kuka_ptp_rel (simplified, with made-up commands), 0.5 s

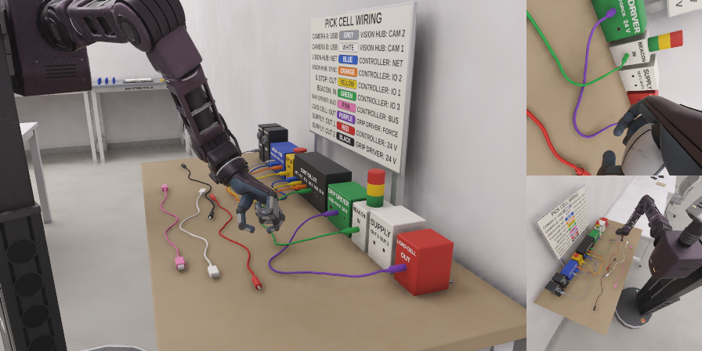R joints 21 94 -83 108 12 -60 93, 214 -565 69, -38 -42 -83, 79 -61 -6, 12, tips 14 22 91, 15 56 92, 5 37 62, -8 34 55, -18 33 49. Torso joints 802. Base. Camera -264 -1133 417, 62 72 -30, 75 -66 -2

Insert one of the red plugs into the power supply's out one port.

PTP_REL {A1 -5.49, A2 -3.40, A3 -5.64, A4 -1.89, A5 -17.24, A6 -5.58, A7 6.46}
GRIP(11.6)
